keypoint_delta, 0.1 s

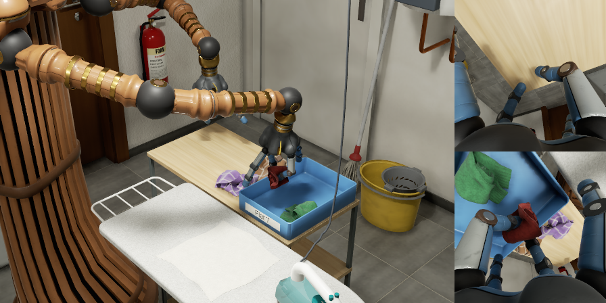R 127 1125 1740, -14 98 16, -61 -21 77, 7, tips 0 -33 176, 116 0 177, -7 -6 175, -115 0 177. L -85 1145 2161, 0 100 0, -50 0 -87, 34, tips 0 27 179, 146 0 157, 0 -27 179, -146 0 158. Base. Camera 2124, -1 52 86, 100 2 0

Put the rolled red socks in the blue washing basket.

R520506504494498508502501496t500518491i501500499m507476480r500500500 L500500500497500496502500504i500500500m500500500r500500500 B500500500
